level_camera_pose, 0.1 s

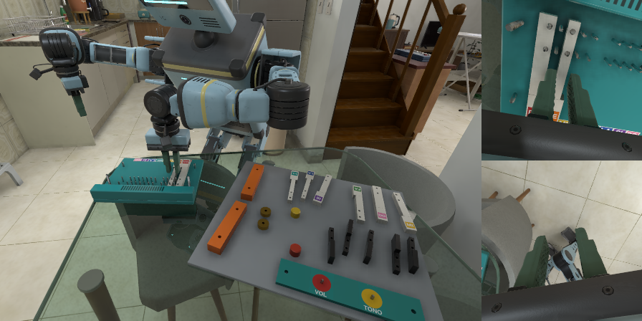R -547 343 815, 0 100 1, -61 0 79, 32. L -192 431 604, 0 100 -1, -100 0 1, 15. Base. Camera 479, 1 55 83, 100 -2 0
R363586454500600501439500579032 L452608401500600499400500501015 B500500500

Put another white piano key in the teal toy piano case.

L456602400500600500400500501015
